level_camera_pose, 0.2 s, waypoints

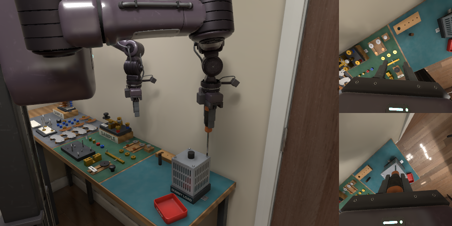R 138 352 821, 0 100 0, 25 0 -97, 29. L -159 401 1069, 0 100 0, 24 0 -97, 44. Base. Camera 647, 0 36 93, 100 1 0
R535588455500600500525500403029 L460600517500600500524500403044 B500500500

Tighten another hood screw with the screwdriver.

R534587456500600500535500406000
